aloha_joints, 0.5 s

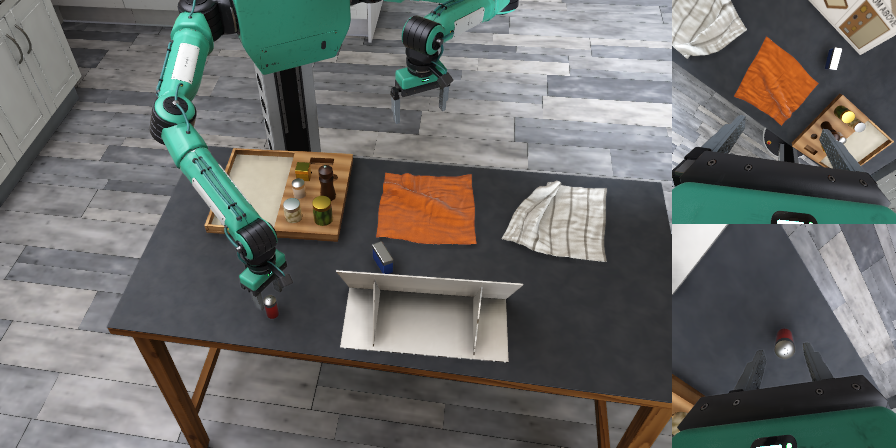R joints 86 25 -110 46 103 -72 -13, 784 -304 75, 0 -1 -100, 54 -84 0, 55. L joints 101 37 -86 95 100 -100 60, 602 167 354, 0 0 -100, 0 -100 0, 110. Torso joints 671. Base. Camera 1762 -395 1363, -65 18 -74, 33 94 -6
[1.768, 0.638, -1.498, 1.662, 1.746, -1.744, 1.046, 1.00, 1.501, 0.434, -1.929, 0.797, 1.796, -1.250, -0.232, 0.50, 0.671, 0.000, 0.000, 0.000]

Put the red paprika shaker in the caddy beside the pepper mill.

[1.769, 0.638, -1.498, 1.663, 1.746, -1.744, 1.047, 1.00, 1.457, 0.412, -1.917, 0.746, 1.786, -1.227, -0.255, 0.50, 0.671, 0.000, 0.000, 0.000]
